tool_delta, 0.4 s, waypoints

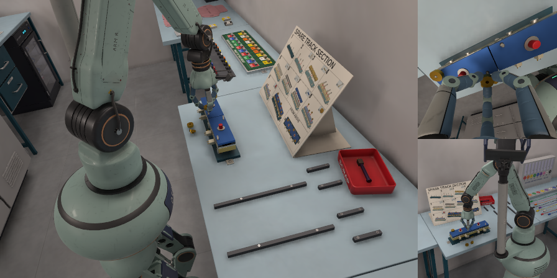R -79 570 881, 0 100 0, -68 0 -73, 19, tips 0 -17 146, 15 9 146, -16 10 146. Base. Camera 677, -8 63 77, 99 13 0

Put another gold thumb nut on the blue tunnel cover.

R501499508500501501485t500509496i487494494m513492493 B500500500
